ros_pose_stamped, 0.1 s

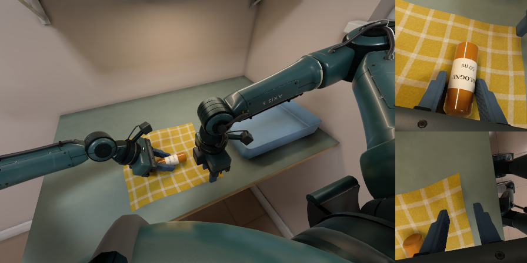R 326 -153 45, 0 0 -100, -100 -1 0, 36. L 424 -51 17, 1 -71 -71, -100 -2 0, 42. Base. Camera 105 -30 459, 66 -26 -70, -36 -93 0
right_pose: {position: {x: 0.3260, y: -0.1531, z: 0.0451}, orientation: {x: -0.712, y: 0.703, z: 0.001, w: 0.000}}
right_gripper: {position: 0.0360}
left_pose: {position: {x: 0.4244, y: -0.0507, z: 0.0165}, orientation: {x: 0.658, y: -0.648, z: 0.274, w: 0.269}}
left_gripper: {position: 0.0420}
base: {forward: 0.0000, left: 0.0000, turn_left: 0.000}

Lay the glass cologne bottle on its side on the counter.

right_pose: {position: {x: 0.3261, y: -0.1531, z: 0.0456}, orientation: {x: -0.712, y: 0.702, z: 0.002, w: 0.000}}
left_pose: {position: {x: 0.4231, y: -0.0493, z: 0.0191}, orientation: {x: 0.658, y: -0.649, z: 0.272, w: 0.268}}
left_gripper: {position: 0.0478}
